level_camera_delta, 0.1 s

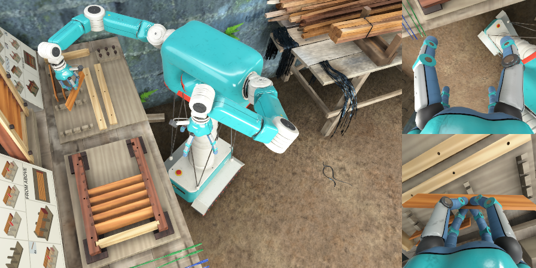R -539 1120 1061, 21 98 -1, -72 15 -67, 9, tips 0 -12 123, 12 0 123, 0 10 122, -10 0 123. L 45 911 630, 0 100 0, -79 0 61, 126, tips 0 73 123, 73 0 123, 0 -73 123, -73 0 123. Base. Camera 1253, 5 81 58, 100 -6 0

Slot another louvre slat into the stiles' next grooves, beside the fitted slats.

R530502450499518491491t500508496i487500493m500489494r513500493 L500500500 B500500500
